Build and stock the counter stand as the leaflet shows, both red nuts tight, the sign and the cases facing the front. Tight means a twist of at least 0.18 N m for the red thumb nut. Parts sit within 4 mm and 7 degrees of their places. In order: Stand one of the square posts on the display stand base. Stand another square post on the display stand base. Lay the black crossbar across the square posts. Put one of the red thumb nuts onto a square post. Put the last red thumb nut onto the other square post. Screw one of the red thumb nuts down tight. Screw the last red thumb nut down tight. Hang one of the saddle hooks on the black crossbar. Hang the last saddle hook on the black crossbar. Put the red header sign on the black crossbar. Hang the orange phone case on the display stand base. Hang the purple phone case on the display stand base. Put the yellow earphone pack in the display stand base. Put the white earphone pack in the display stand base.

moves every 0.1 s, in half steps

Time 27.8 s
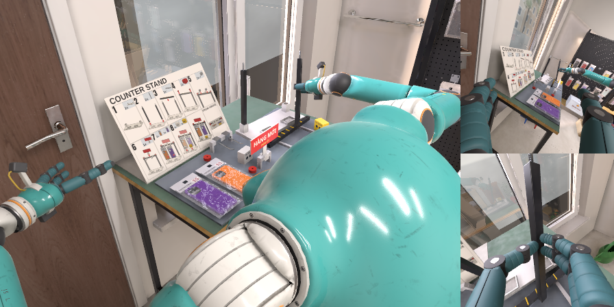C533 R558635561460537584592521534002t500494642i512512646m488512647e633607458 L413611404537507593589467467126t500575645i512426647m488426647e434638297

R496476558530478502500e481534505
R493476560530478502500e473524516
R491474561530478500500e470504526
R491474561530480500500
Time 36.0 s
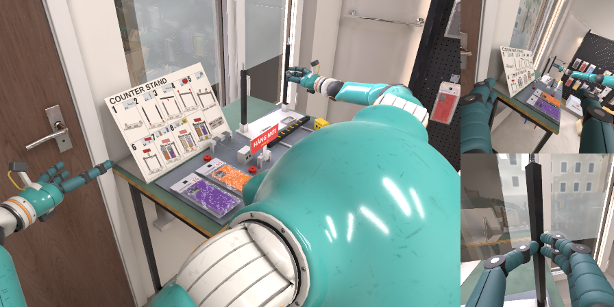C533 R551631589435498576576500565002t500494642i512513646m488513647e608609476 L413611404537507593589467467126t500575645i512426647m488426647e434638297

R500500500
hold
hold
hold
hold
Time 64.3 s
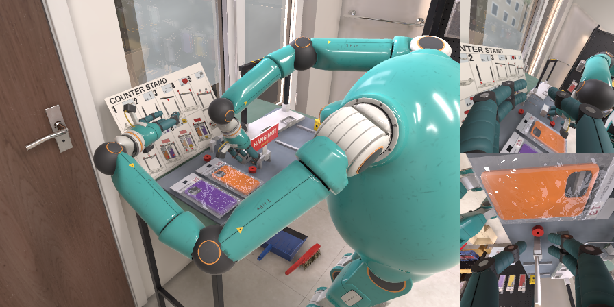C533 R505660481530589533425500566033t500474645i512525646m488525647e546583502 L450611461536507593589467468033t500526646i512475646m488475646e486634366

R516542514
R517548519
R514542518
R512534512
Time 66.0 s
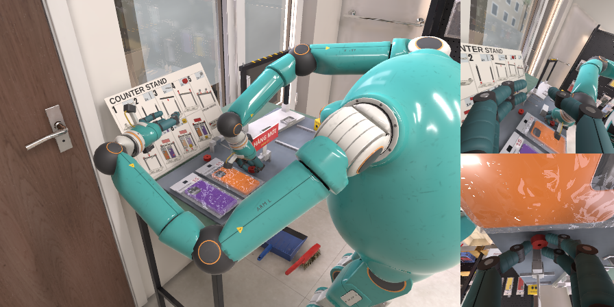C533 R510673486529589534425499566016t500484644i512521646m488514644e547589506 L450611461537507593589467468033t500526646i512475646m488475646e486634366

hold
Rt500507498
R500500498
R497490493
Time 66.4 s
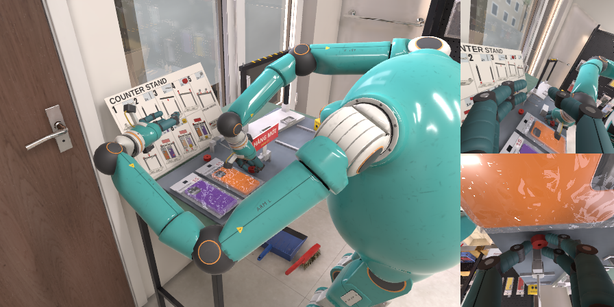C533 R510673486529589534425499566016t500484644i512521646m488514645e547589506 L450611461537507593589467468033t500526646i512475646m488475646e486634366

R492480487
R485472478t500504499i500491498m500500501
R487474466
R504482458
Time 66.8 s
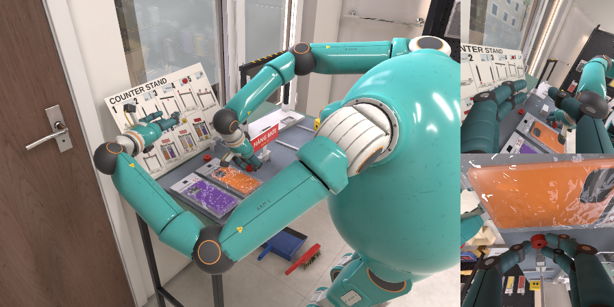C533 R508668480529589534425500566017t500483645i512520647m488513646e546587502 L450611461537507593589467468033t500526646i512475646m488475646e486634366

R525488455t500505498m500498499
R543496456
R550502461
R547512485
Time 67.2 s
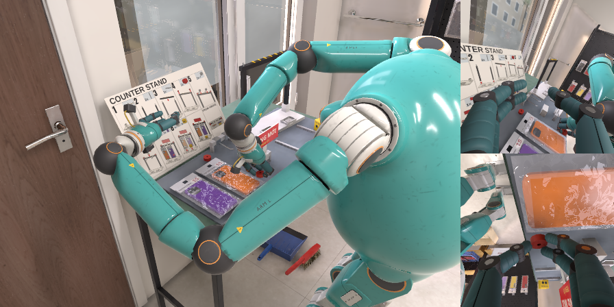C533 R517667471529589534424499566016t500483645i512520647m488513645e546585501 L450611461537507593589467468033t500526646i512475646m488475646e486634366

R539518510e504496525
R529522520
R519520519
R512518512
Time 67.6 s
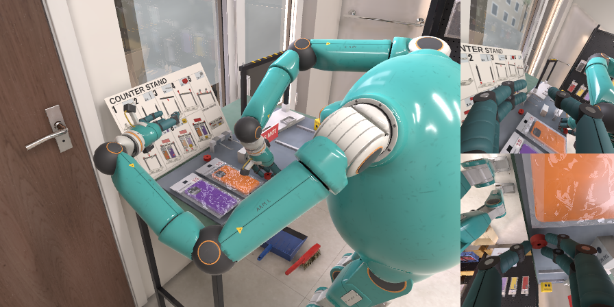C533 R523671474529589534425500566016t500483645i512520647m488513645e547585506 L450611461537507593589467468033t500526646i512475646m488475646e486634366

R507516507t500505499i500493498m500499500
R504510503t500502500i500498500
Rt500499500i500501500m500501500
Rt500498500i500502500m500503500
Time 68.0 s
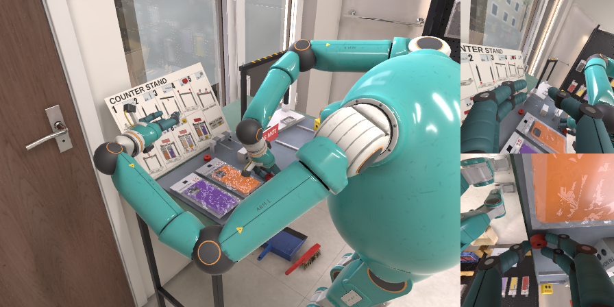C533 R523673475530589534425500566018t500482645i512521647m488513645e547586507 L450611461536507593589467468033t500526646i512475646m488475646e486634366

Rt500497500i500504500m500504500
Rt500496500i500505500m500506500
Rt500493500i500508500m500512501
Ri500509500m500510501
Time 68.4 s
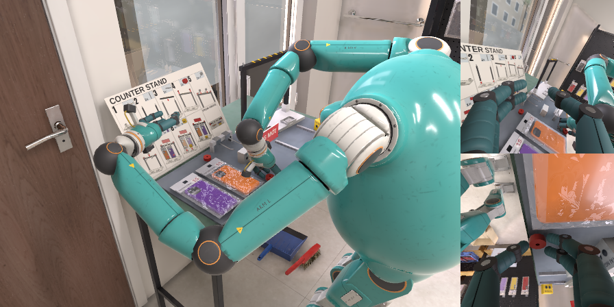C533 R523673475530589534425500566029t500477645i512524646m488521645e547586507 L450611461537507593589467468033t500526646i512475646m488475646e486634366

Rt500495500i500509500m500507501
Ri500507501m500503501
hold
R500500502495500505500i500504501
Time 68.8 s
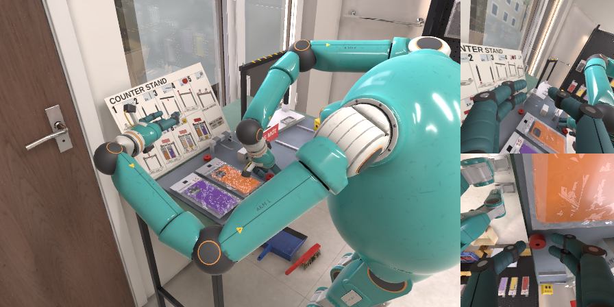C533 R523673475529589534425500566037t500473645i512529646m488526647e547586507 L450611461537507593589467468033t500526646i512475646m488475646e486634366

R499500504488500510500
R499500506482500516500i500503501
R501500504477500521500i500501501
R503500505474500523500i500498500
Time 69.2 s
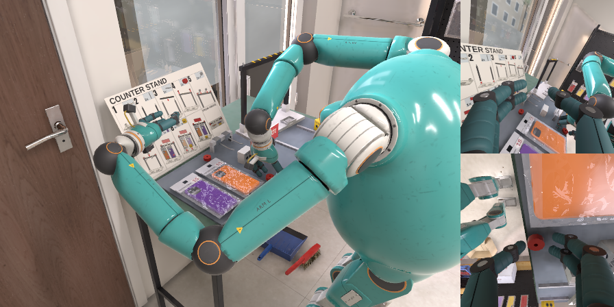C533 R523673475517596520425499566039t500473645i512532647m488526647e551584517 L450611461537507593589467468033t500526646i512475646m488475646e486634366

R503498505473500522500i500495500
R503498505475500521500i500495499
R503500505479500517500
R501500504484500512500
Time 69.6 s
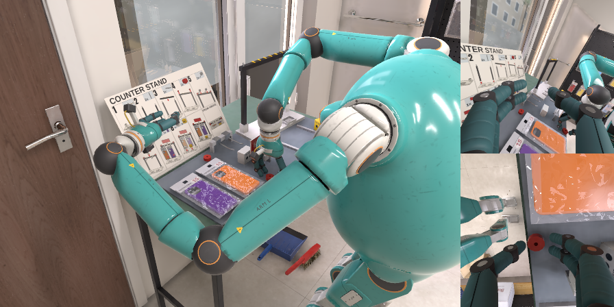C533 R524673476503600503425500566036t500473645i512527646m488526647e559584530 L450611461537507593589467468033t500526646i512475646m488475646e486634366

R500500502491500509500i500499500
R500500500495500505500
hold
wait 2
R502502498
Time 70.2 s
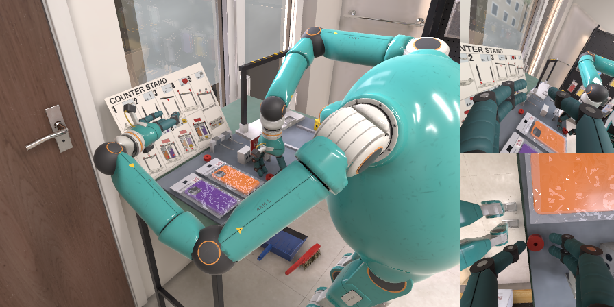C533 R524673476500600500425500566036t500473645i512526646m488526647e561584533 L450611461537507593589467468033t500526646i512475646m488475646e486634366

R505506497t500503500i500497500m500497500
R505506495498500500500t500502500i500498500m500498500
R503504494i500497500m500498500
Rt500502500m500498500
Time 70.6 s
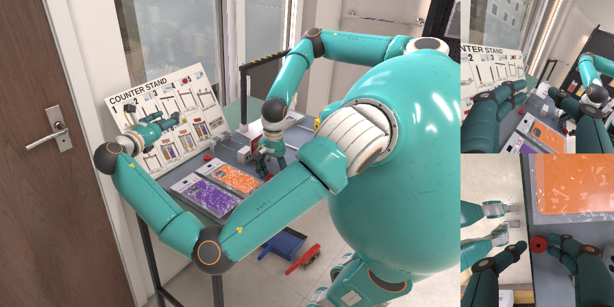C533 R524674475500600499425500566032t500475645i512524646m488524647e561585533 L450611461537507593589467468033t500526646i512475646m488475646e486634366

Rt500506499i500495499m500495499
Rt500501500i500499500m500499500
Rt500504499i500496499m500496499
Rt500503501i500496501m500496501
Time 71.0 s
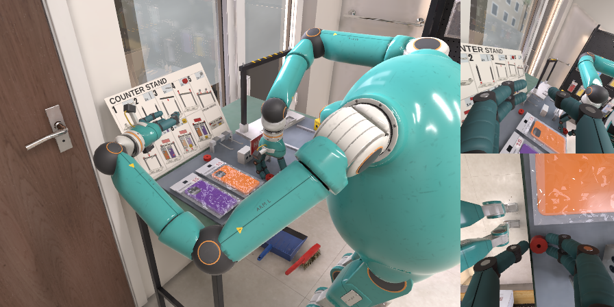C533 R524674475500600499425500566026t500478645i512522646m488521646e561585533 L450611461537507593589467468033t500526646i512475646m488475646e486634366

Rt500503501
Rt500503501i500496501m500496501
Rt500501500i500499500m500499500
Rt500505498i500496498m500497498
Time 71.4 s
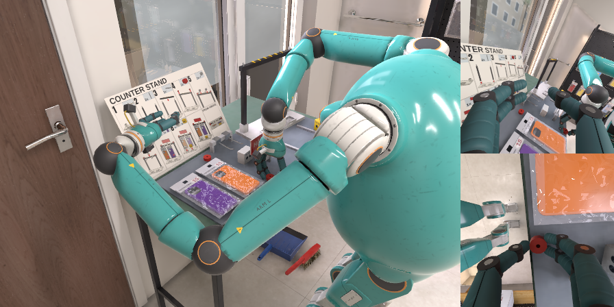C533 R524674475500600499425500566021t500480646i512519647m488518647e561585533 L450611461537507593589467468033t500526646i512475646m488475646e486634366

Rt500509496i500493497m500494497
Rt500510496i500492497m500493497
Rt500510496i500491497m500493498
Rm500493498
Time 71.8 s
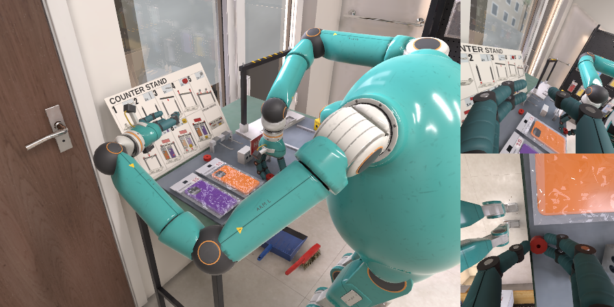C533 R524674475500600499425500566018t500482645i512519646m488517646e561585533 L450611461537507593589467468033t500526646i512475646m488475646e486634366

hold
Rt500509497
R502496500 L500502500
R509480495 L498508500492498501500
R517460494498500500500 L496516499484494502500
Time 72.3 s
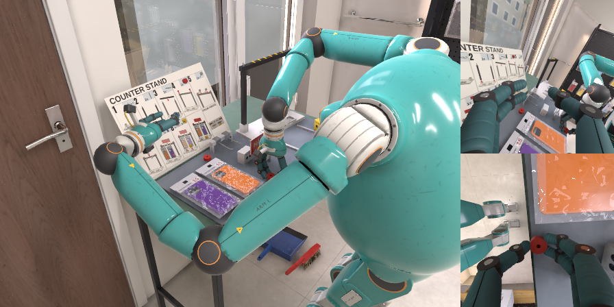C533 R525672474500600499425500566018t500482645i512518646m488516646e561584534 L450612461536509593589467469033t500526646i512475646m488475646e485633366

R533446511490504501500 L496524499475490502500
R550442534480508501500 L496534501469488502500
R559440551473510502500 L496534501465488501500
R564440558469510502500e625474587 L496534501465490501500
